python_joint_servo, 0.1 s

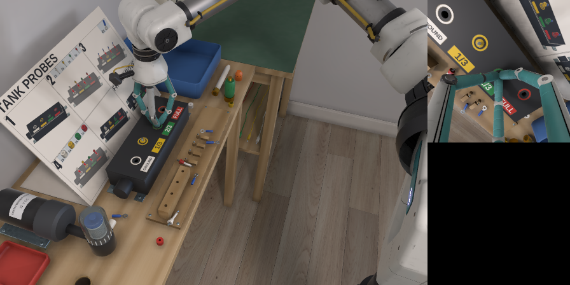R joints 117 36 -114 101 104 -76 121, 631 -157 74, 0 0 -100, 48 -88 0, 0, tips 0 -5 199, 7 4 199, -6 3 200. Torso joints 260. Base. Camera 204 397 741, 29 -61 -73, -90 -44 1
arm.servo_j([2.036, 0.627, -1.984, 1.761, 1.808, -1.328, 2.118])
arm.gripper.move(0.000)
arm.move_thumb(0.000, -0.005, 0.199)
arm.move_index(0.007, 0.004, 0.199)
arm.move_middle(-0.006, 0.003, 0.200)
torso.move(0.260)
base.move(0.000, 0.000, 0.000)

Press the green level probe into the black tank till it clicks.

arm.servo_j([2.033, 0.625, -1.985, 1.760, 1.806, -1.325, 2.119])
arm.gripper.move(0.011)
arm.move_thumb(0.000, 0.006, 0.195)
arm.move_index(-0.013, -0.006, 0.190)
arm.move_middle(0.014, -0.007, 0.191)
